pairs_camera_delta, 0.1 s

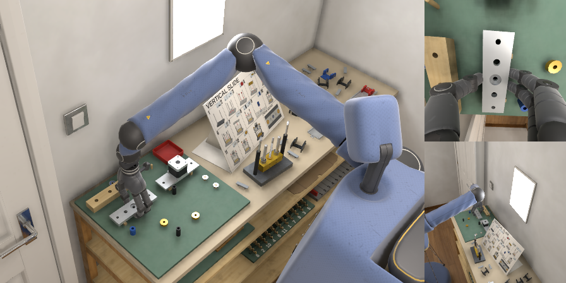R -276 224 1858, -4 74 68, 73 48 -48, 46, tips 0 -35 176, 15 34 178, -15 34 178. Base. Camera 2334, 6 -73 -68

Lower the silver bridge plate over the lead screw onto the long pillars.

position x=+12 y=-25 z=-17 rotation rx=+0.0 ry=+0.0 rz=+0.0 grip=-15 thumb thumb_x=+0 thumb_y=+18 thumb_z=-5 index index_x=+0 index_y=-14 index_z=-3 middle middle_x=+0 middle_y=-14 middle_z=-3 | base forward=+0 left=+0 turn_left=+0.0
